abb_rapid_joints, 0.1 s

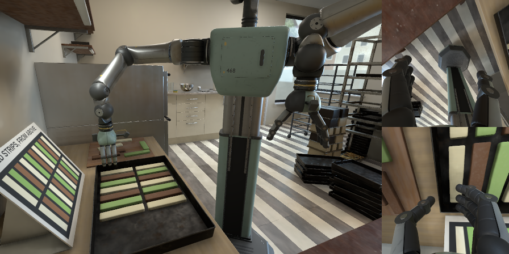R joints 88 94 -121 103 -61 -9 58, 292 -571 69, -6 -4 -100, 77 64 -7, 42, tips 0 -31 145, 23 29 147, 0 29 146, -23 29 146. L joints 126 38 -124 140 -63 11 -84, 360 174 276, 0 0 -100, 0 -100 0, 126, tips 0 76 145, 23 -74 147, 0 -74 147, -23 -74 147. Torso joints 836. Base. Camera 1015 14 472, -93 -25 -27, -27 96 2
T_ROB_R: MoveAbsJ [87.8,93.9,-121.1,103.0,-60.9,-9.1,57.8], vmax, fine, tool0;
T_ROB_R: g_MoveTo 41.7;
T_ROB_R: Set_thumb [0.0,-30.6,144.9];
T_ROB_R: Set_index [23.0,29.1,146.8];
T_ROB_R: Set_middle [0.0,28.9,146.4];
T_ROB_R: Set_ring [-23.0,28.6,146.5];
T_ROB_L: MoveAbsJ [126.2,38.1,-124.2,139.8,-62.6,10.7,-84.2], vmax, fine, tool0;
T_ROB_L: g_MoveTo 126.1;
T_ROB_L: Set_thumb [0.0,75.7,144.9];
T_ROB_L: Set_index [23.0,-74.0,146.6];
T_ROB_L: Set_middle [0.0,-74.0,146.6];
T_ROB_L: Set_ring [-23.0,-74.0,146.6];
Set_torso [835.8];
Set_base [0.0,0.0,0.0];

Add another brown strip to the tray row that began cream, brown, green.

T_ROB_R: MoveAbsJ [86.2,100.9,-120.1,100.5,-58.7,-6.7,48.4], vmax, fine, tool0;
T_ROB_R: g_MoveTo 42.2;
T_ROB_R: Set_thumb [0.0,-31.0,144.8];
T_ROB_R: Set_index [23.0,29.0,146.9];
T_ROB_R: Set_middle [0.0,29.0,146.3];
T_ROB_R: Set_ring [-23.0,28.7,146.4];
Set_base [0.1,0.0,0.0];
